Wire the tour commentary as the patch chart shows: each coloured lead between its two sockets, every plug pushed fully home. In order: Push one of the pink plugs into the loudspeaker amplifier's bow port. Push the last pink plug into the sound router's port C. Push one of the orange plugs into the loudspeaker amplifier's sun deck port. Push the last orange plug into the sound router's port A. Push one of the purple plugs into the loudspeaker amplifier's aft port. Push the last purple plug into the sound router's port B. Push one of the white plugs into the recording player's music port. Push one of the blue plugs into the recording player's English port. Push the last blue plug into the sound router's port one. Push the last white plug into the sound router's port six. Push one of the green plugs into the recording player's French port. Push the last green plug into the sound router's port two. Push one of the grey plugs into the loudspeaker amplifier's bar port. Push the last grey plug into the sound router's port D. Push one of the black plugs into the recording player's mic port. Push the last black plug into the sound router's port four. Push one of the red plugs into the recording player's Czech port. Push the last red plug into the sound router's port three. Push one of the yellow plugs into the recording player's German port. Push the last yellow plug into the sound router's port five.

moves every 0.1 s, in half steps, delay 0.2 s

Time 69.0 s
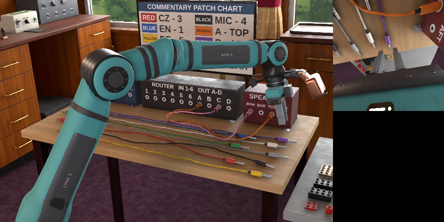C522 R591649579519598490546500589024

hold
R496520502499500498497
R496544502
R496568502
R498574501500502500500
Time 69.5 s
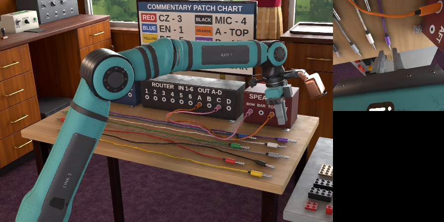C522 R590651579520597490546500589021

R497564499
R497548499502502499495
R497532499
R497518499
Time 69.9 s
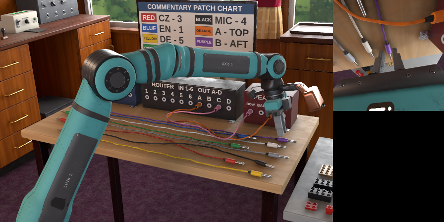C522 R590661579520597489547500589016

R498512501
R498508501
hold
hold
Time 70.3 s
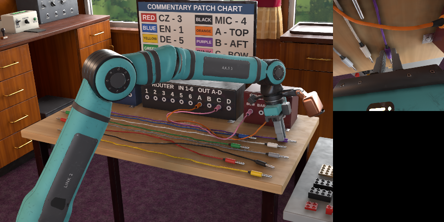C522 R590664579520597490547500588016

hold
R497498499500500500484
hold
hold
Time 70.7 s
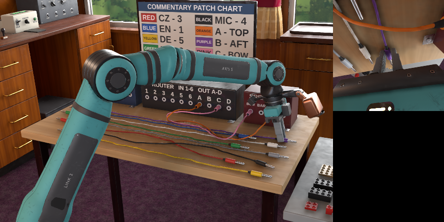C522 R590665580520597490547500588016

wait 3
R497492499
R497484499500498500500
R496474502500488500500
R496464502500478500500
R497460504500464500500
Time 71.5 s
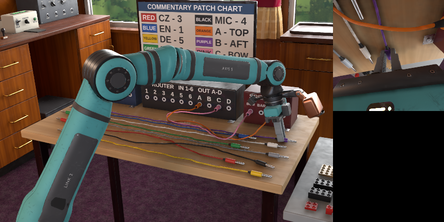C522 R590664579520597490546500589013

R497458504500456500500
R495458504500452500500
R495456504499450498500
R495456504499448498500
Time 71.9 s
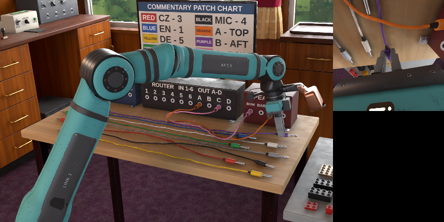C522 R590659580521598493530500595013

R495456503502448500500
R492458503502448500500
R490458503502448500500
R486460506500448500500
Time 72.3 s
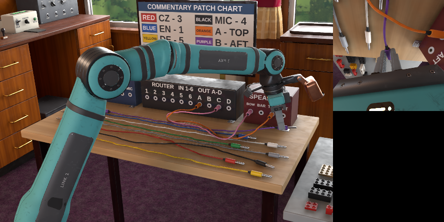C522 R590653581522597499503500600013

R483464509500448500500
R484480516500448500500
R487496524500448500500
R494510529500448500500
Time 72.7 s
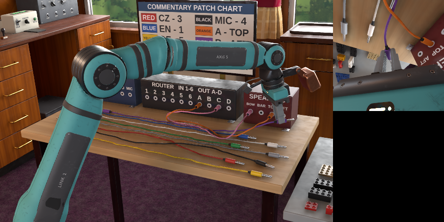C522 R588647581522597505476500597013

R501516532500448500500
R505518533500448500500
R507518533501446498500
R509518531501446498500
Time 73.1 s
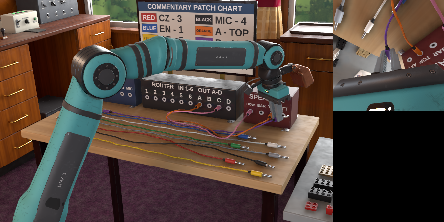C522 R587649586519598511450500587013

R509518531503448500500
R510516529502448501500
R508514527501450501500
R505508520500454500500
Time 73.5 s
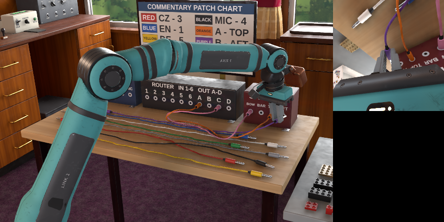C522 R589652590517597515431500572013

R501506514500462500500
R500502507500474500500
hold
hold
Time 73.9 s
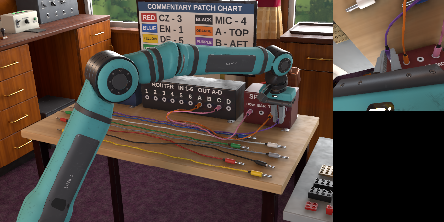C522 R590654593512597519415500553013

hold
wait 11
R499498503
R501498506
R503498510
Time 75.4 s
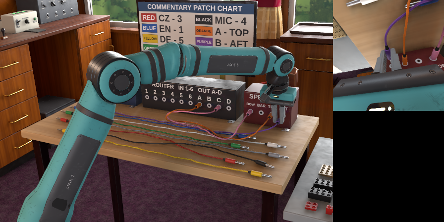C522 R590654594510597520412500547013

R505496513
R506496515
R506496515
R507498517
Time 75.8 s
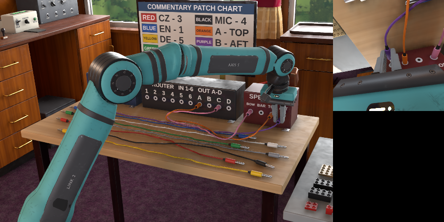C522 R591654596510597520412500547013

R507498521500498500500
R508498523
R508496523
R510496527
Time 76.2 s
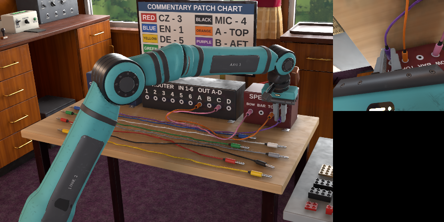C522 R593654598510598519412500547013

R510498527
R510498527
R510500527
hold
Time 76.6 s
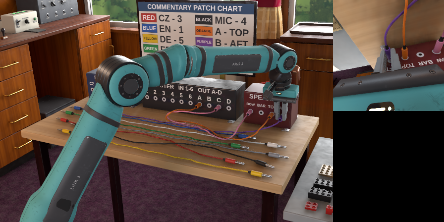C522 R594654601510598519412500547013

hold
hold
R499498507
R497500504504500498512
hold
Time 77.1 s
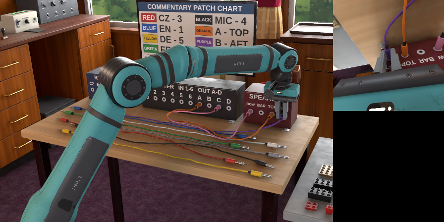C522 R595654602510598519412500547012

hold
R496494497
R494490494
R489480483
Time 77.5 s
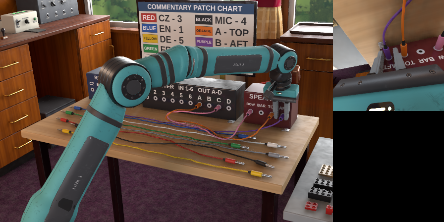C522 R595655603510597520412500547024

R475464470500498500500
R445444461500492500500
R413432465500482500500
R382442490499472498500
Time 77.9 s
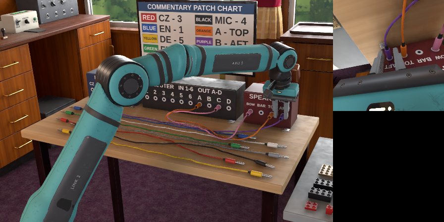C522 R592651599510597520411499546024

R362458519499464498500
R353480544500460500500
R351490558500458500500
R350494562501458502500
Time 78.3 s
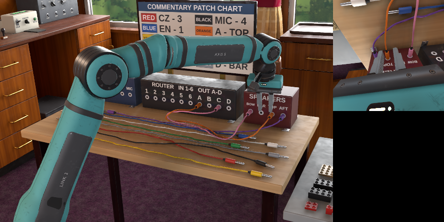C522 R574644600508597521405501531024

R348496566501458502500
R349496567500458502500
R349498568500458500500
R350496567500458500500
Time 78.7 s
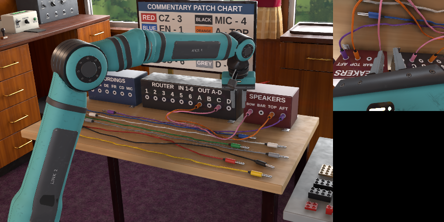C522 R552643609503597522400500510024

R349498567500458500500
R349496566500458502500
R349498566500458502500
R351498566500458502500
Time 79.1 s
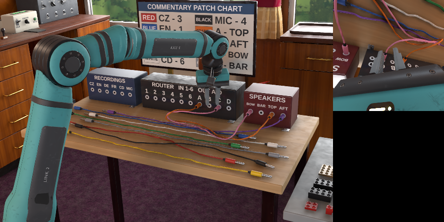C522 R532643618499598522400501491024

R350498567502458502500
R351498567501458502500
R349496566501458502500
R351498566499458502500
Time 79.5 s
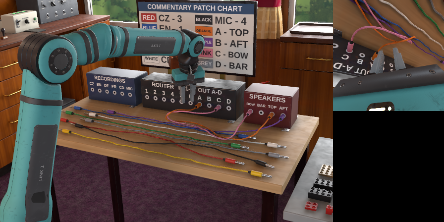C522 R507643630493598521406501466024

R351498566499458502500
R351498565502458501500
R351498566502458501500
R351500564502458501500
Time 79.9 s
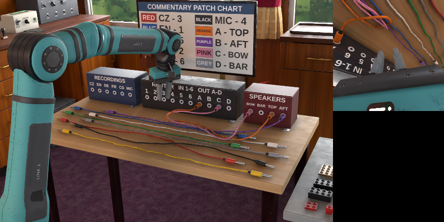C522 R485644640488598519415500447024

R352504564500458503500
R352510564500458503500
R356516562500458503500
R367518557501458501500
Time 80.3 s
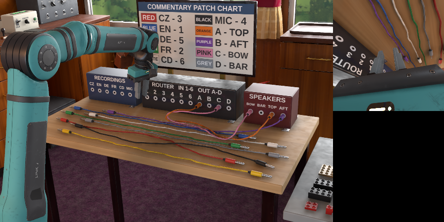C522 R465644648485598516427500431024

R384518548501458501500
R411514536501462502500
R437510526501468502500
R464506514
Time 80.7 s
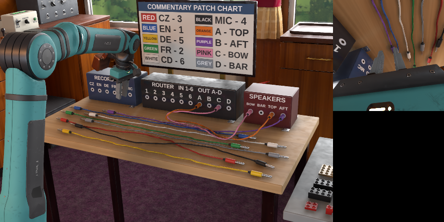C522 R444647657482598512446500416024

R481502507500488500500
hold
R499496498
hold
